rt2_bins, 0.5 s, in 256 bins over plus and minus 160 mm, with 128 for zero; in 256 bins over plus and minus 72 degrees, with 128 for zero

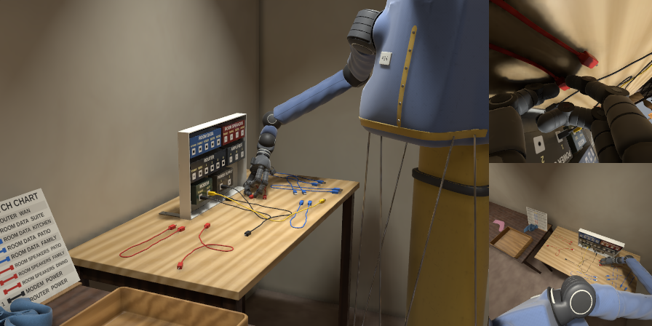R 290 -702 844, 51 45 -73, -18 89 43, 0, tips 0 -29 166, 15 1 172, -15 -25 119. Base. Camera 1460 1492 1573, -45 -86 -23, -89 46 0

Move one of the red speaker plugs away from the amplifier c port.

0 128 128 128 128 128 128 254 128 135 124 128 128 128 128 128 128 128 128 128
